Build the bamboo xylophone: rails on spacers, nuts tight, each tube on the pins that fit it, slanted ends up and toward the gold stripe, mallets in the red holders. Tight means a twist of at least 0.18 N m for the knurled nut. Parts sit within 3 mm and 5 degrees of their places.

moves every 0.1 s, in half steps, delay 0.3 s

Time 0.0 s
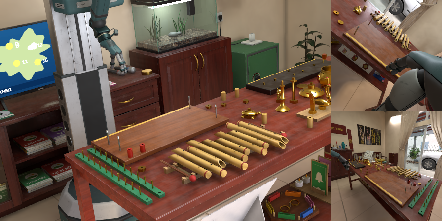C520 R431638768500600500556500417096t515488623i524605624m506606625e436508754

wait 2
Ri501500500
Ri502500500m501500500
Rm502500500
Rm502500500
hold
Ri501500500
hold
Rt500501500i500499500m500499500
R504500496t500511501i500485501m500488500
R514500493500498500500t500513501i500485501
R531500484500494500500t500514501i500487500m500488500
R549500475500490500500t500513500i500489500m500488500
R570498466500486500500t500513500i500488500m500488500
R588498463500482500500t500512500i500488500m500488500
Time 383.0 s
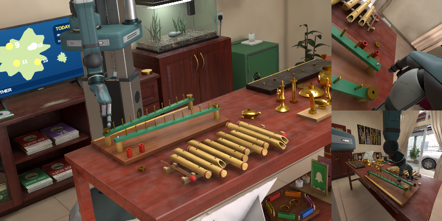C520 R427658664490599496536500407064t515493624i515601625m506544574e417517702

R542498424502502496500t500513500i500487500
R551498411502502494500t500512500i500487500
R557498405500500494500t500502500i500497500
R559500405500500494500t500513498i501486498m500500498
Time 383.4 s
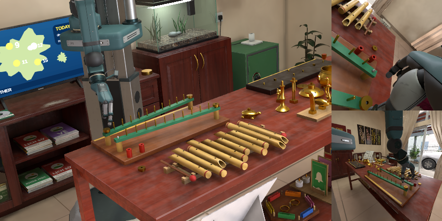C520 R432656656491600496536500407040t515509625i515584625m506544574e418518702

R563500407502500494500t500502500i500497500m501500500
R565500410502502494500t500503500m500500501
R567508412500502494500t501508499i501493499m500500499
R565520418500502494500t499500500i500502500m500500501
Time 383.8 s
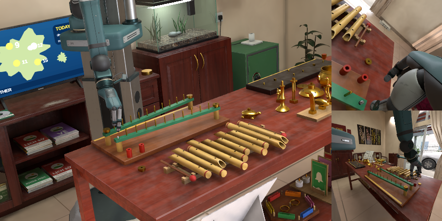C520 R444656636495600498535500406022t515520624i516571625m506544573e423525699

R556548431t499498500
R543572448498500496500m500500501
R526584471t500498500
R511576489
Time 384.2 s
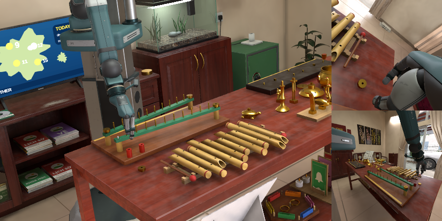C520 R456658620498600500534501406016t516525624i516568624m506543573e427534696

R502556498
R500534500
R500516500
R498506502500500500500
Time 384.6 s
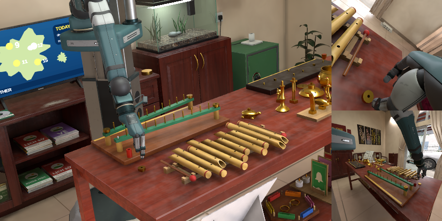C520 R462674613500600500534500406023t515521624i516573625m506543574e430555692

hold
hold
R500508500
R498516500
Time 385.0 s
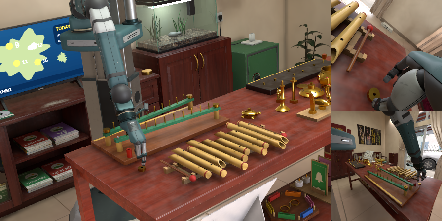C520 R462677613500600500534500406023t515521624i516573625m506543574e430557692

R498528502
R498534502
R500532500
R500522500
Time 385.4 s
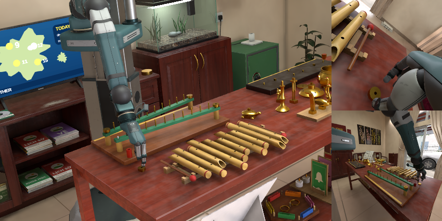C520 R462679613500600500534500406023t515521624i516573625m506543574e430558692

R500512500
hold
hold
Rt500505500i499496500
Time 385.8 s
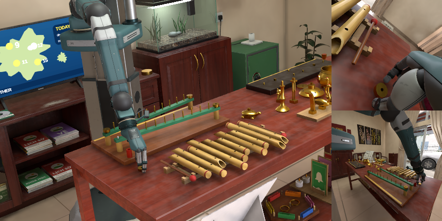C520 R462685613500600500534500406023t515521624i516573625m506543574e430564692

hold
Ri500496500
Rt500504500i500496500
Ri500496500
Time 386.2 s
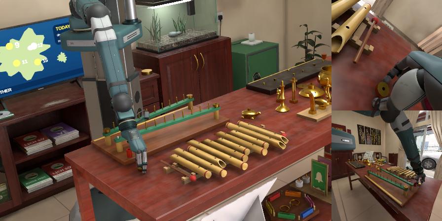C520 R462686613500600500534500406020t515523624i515572625m506543574e430565692

Rt500503500i500496500
Rt500503500i500496500
Rt500501500i500501500
Rt500502499i500497499
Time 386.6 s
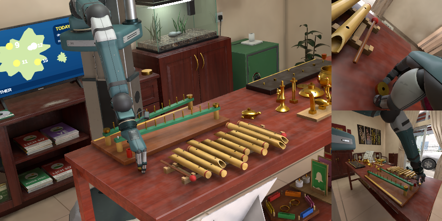C520 R462685613500600500534500406013t515527624i515567625m506543574e430565692

Rt500506498i501493498m500500497
Rt501509498i502490498
Rm500500497
Rt501509498i501491498m500500497
Rm500500497
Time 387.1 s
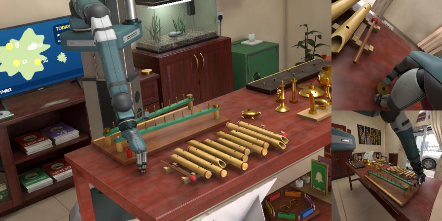C520 R462686613500600500534500406011t515528624i515565625m506544573e430565692

Rm500500497
R498498500m500500497
R498490500
R500478500m500500497
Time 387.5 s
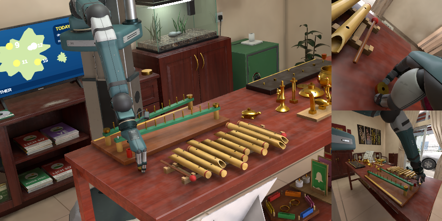C520 R462686613500600500534500406011t515529624i516565625m507544569e430565692

R500456500
R500434502m500500497
R496412504500502500500
R491402512
